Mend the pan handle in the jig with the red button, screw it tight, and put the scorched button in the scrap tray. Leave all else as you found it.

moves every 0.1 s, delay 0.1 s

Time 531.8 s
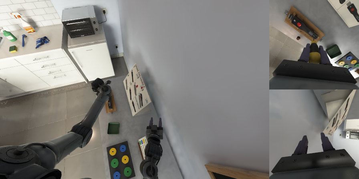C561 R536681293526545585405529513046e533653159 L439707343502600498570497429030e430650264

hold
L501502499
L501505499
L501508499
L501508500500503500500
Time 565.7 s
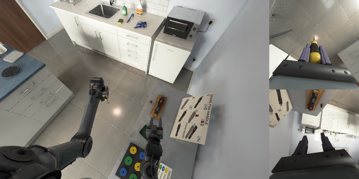C560 R527677298516545588404529503046e539649165 L425695337499600500402499479030e427649247

B500501583
B500501582
B500502582
B500502580
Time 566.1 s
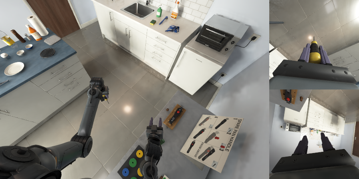C560 R529682296520545587404529506046e537654164 L429700339499600500401499483030e425654247

B500501577
B500501574
B500501571
B500501567
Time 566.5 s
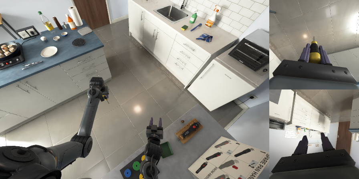C561 R532681298520545587405529507046e539653166 L433699342499600500401499484030e429653250

B500501563
B501501559
L500500500 B501501554
B500501548
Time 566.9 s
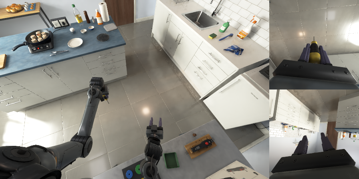C560 R535680300522545586405529509046e539652167 L436698345499600500401499486030e431652254

B500501543
B500501538
B500501532
B500500526
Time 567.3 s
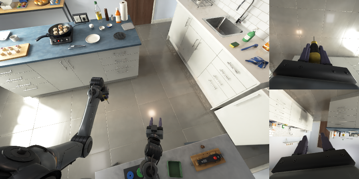C560 R535679297522545586405529510046e538652163 L436697343499600500401499486030e431651252

B500500520
B500500513
B500500507
hold
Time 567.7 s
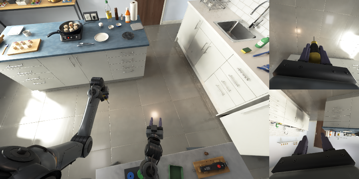C560 R536684294524545586405529512046e536656160 L439702343499600500401499489030e432656253

hold
hold
hold
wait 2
Le505500500
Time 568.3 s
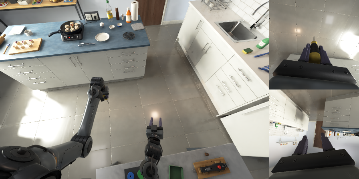C560 R537684294525545585405529512046e535656160 L440702343499600500401499489030e432656253

hold
Le507500501
R500500501 L503499501500501499500
R500500505501499499500 L509498502501504497500
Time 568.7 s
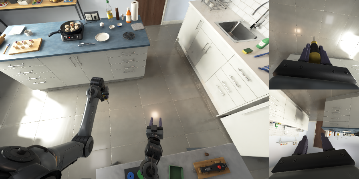C560 R537684294525545585405529512046e535656160 L440702343499600500401499490030e435656253

R500500509501497498500 L518497505503508495500
R500501513502496497500 L527495508504513493500
R499501518503494496500 L537493509505518490500
R499501523503493494500 L545491511506521488500
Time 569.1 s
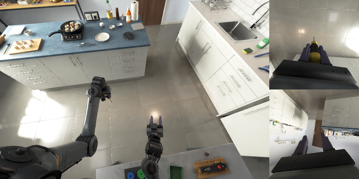C560 R536678302522543588406532508046e539651167 L448694348508600504400508505030e444649256

R499500527504492493500 L549491512507522487500
R498500531505490493500 L550490512507523486500
R498501533505489492500 L550490511507524486500
R498502534505489491500 L551490511507524486500
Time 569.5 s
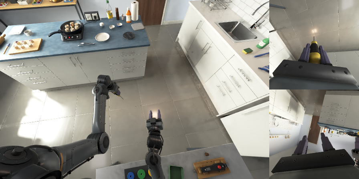C560 R536685311515535593409542499046e545658174 L470696350531595507412525540030e460649258

R497502535505489492500 L550490511507523486500e529479524
R497501535506488492500 L549489510507523486500
R498501534506488492500 L549489510507523486500
R499502532505489492500 L549490509506523486500
